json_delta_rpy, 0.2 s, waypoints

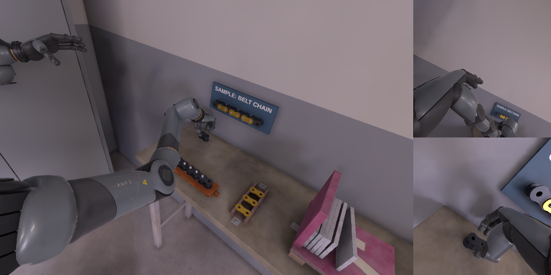R 780 -354 44, 12 -7 -99, 84 -53 14, 35, tips 16 21 123, 26 73 125, 6 73 124, -13 40 66. L 628 126 365, -3 -98 -19, -92 10 -39, 96, tips 17 13 122, 29 -106 123, 6 -107 125, -18 -107 121. Base. Camera 33 -461 568, 80 10 -60, 20 -97 10

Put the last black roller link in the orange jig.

{"right": {"position": {"x": 0.3, "y": -0.1, "z": -8.4}, "rotation": {"roll": 3.1, "pitch": 6.3, "yaw": 0.2}, "grip": 0.35, "thumb": {"thumb_x": 0.1, "thumb_y": 0.1, "thumb_z": 0.0}, "index": {"index_x": 0.0, "index_y": -0.5, "index_z": 0.0}, "ring": {"ring_x": 0.0, "ring_y": 0.0, "ring_z": 0.1}}, "left": {"position": {"x": -0.6, "y": 0.5, "z": 0.0}}}
